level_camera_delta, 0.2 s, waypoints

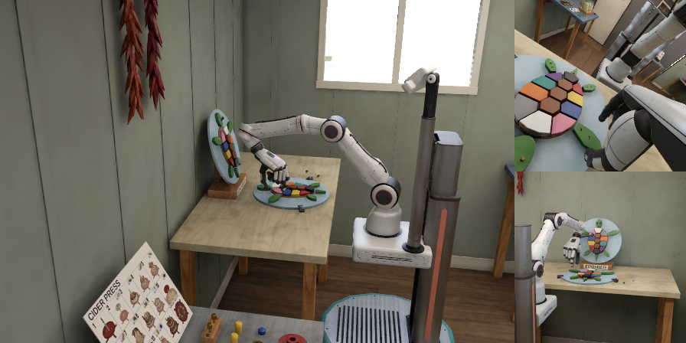R 86 949 2349, 0 100 0, 94 0 -34, 42, tips 22 22 176, 22 110 178, 9 62 105, -14 57 93, -30 56 85. Base. Camera 1032, 0 35 94, 100 -1 0

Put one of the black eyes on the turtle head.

R501500500500500500502t500498501i500504500m500500500r500500500l500500500 B500500500
